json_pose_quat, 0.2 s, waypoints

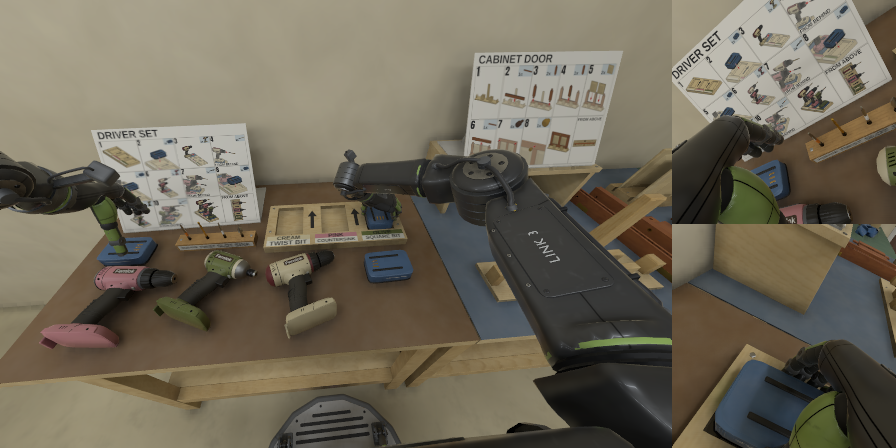R 637 -190 43, 28 -3 -96, 2 -100 4, 71, tips 16 3 124, 21 88 126, 4 89 126, -13 89 121, -27 89 109. L 464 379 198, -1 0 -100, -99 -16 1, 96, tips 15 12 123, 21 -106 124, 4 -106 125, -13 -107 122, -28 -104 102. Base. Camera 104 -5 540, 70 -7 -71, -9 -100 0
{"right": {"position": [0.637, -0.190, 0.043], "rotation": [0.018, 0.990, 0.014, 0.141], "gripper": 0.071, "thumb": [0.016, 0.003, 0.124], "index": [0.021, 0.088, 0.126], "middle": [0.004, 0.089, 0.126], "ring": [-0.013, 0.089, 0.121], "little": [-0.027, 0.089, 0.109]}, "left": {"position": [0.464, 0.379, 0.198], "rotation": [0.002, 0.761, -0.649, -0.004], "gripper": 0.096, "thumb": [0.015, 0.012, 0.123], "index": [0.021, -0.106, 0.124], "middle": [0.004, -0.106, 0.125], "ring": [-0.013, -0.107, 0.122], "little": [-0.028, -0.104, 0.102]}, "base": [0.000, 0.000, 0.000]}

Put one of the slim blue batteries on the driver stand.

{"right": {"gripper": 0.093, "thumb": [0.015, -0.009, 0.124], "index": [0.021, 0.100, 0.126], "middle": [0.004, 0.101, 0.126], "ring": [-0.013, 0.102, 0.121], "little": [-0.027, 0.099, 0.105]}, "left": {"position": [0.464, 0.378, 0.198]}, "base": [0.000, -0.001, -0.001]}
